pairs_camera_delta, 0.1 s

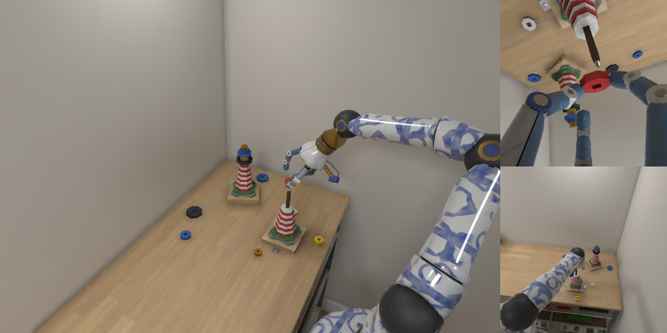R 135 29 1036, -48 56 68, -87 -21 -44, 39, tips 0 -8 148, 35 21 147, -29 17 147. Base. Camera 843, 2 -83 -56

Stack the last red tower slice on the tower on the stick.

position x=-3 y=+9 z=-3 rotation rx=+0.6 ry=+1.1 rz=+1.0 grip=-15 thumb thumb_x=+0 thumb_y=+4 thumb_z=-2 index index_x=-8 index_y=-5 index_z=-2 middle middle_x=+0 middle_y=+0 middle_z=+0 | base forward=+0 left=+0 turn_left=+0.0
